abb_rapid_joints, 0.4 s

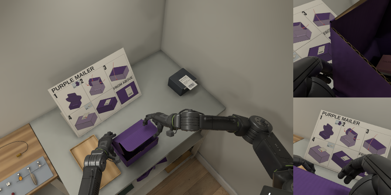R joints 60 32 -61 109 43 -65 70, 555 0 219, 4 47 -88, 99 11 11, 53, tips 12 7 105, 20 72 105, 5 72 105, -8 34 56, -18 33 50. L joints 55 42 -68 79 77 -33 7, 625 149 73, 4 -35 -94, -90 39 -19, 81, tips 13 10 103, 18 -89 104, 3 -90 105, -11 -90 102, -24 -88 85. Torso joints 760. Base. Camera 202 247 1101, 47 -30 -83, -50 -86 2
T_ROB_R: MoveAbsJ [60.2,31.9,-60.8,108.7,42.5,-65.4,70.0], vmax, fine, tool0;
T_ROB_R: g_MoveTo 52.6;
T_ROB_R: Set_thumb [12.2,6.9,104.7];
T_ROB_R: Set_index [20.3,71.7,105.2];
T_ROB_R: Set_middle [4.9,72.5,105.5];
T_ROB_R: Set_ring [-8.3,33.7,55.8];
T_ROB_R: Set_little [-17.6,33.0,50.5];
T_ROB_L: MoveAbsJ [54.9,41.8,-67.7,78.7,77.4,-33.0,7.0], vmax, fine, tool0;
T_ROB_L: g_MoveTo 80.6;
T_ROB_L: Set_thumb [12.8,10.4,103.0];
T_ROB_L: Set_index [17.8,-89.1,104.2];
T_ROB_L: Set_middle [3.3,-89.8,105.1];
T_ROB_L: Set_ring [-10.5,-89.9,102.3];
T_ROB_L: Set_little [-23.6,-88.3,85.5];
Set_torso [760.4];
Set_base [0.0,0.0,0.0];

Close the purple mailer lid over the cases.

T_ROB_R: MoveAbsJ [65.8,17.3,-65.6,95.5,42.8,-66.5,62.8], vmax, fine, tool0;
T_ROB_R: g_MoveTo 52.1;
T_ROB_R: Set_thumb [12.2,7.4,104.7];
T_ROB_R: Set_index [20.3,71.4,105.2];
T_ROB_R: Set_middle [4.9,72.0,105.4];
T_ROB_R: Set_ring [-8.3,33.8,56.0];
T_ROB_R: Set_little [-17.3,33.1,50.5];
T_ROB_L: MoveAbsJ [54.4,41.4,-68.0,79.1,76.1,-32.6,8.2], vmax, fine, tool0;
T_ROB_L: Set_thumb [12.8,10.5,102.9];
T_ROB_L: Set_index [17.9,-89.1,104.4];
T_ROB_L: Set_middle [3.1,-90.1,105.2];
T_ROB_L: Set_ring [-10.6,-90.4,102.5];
T_ROB_L: Set_little [-23.6,-87.8,85.7];
Set_base [0.1,-0.2,0.0];
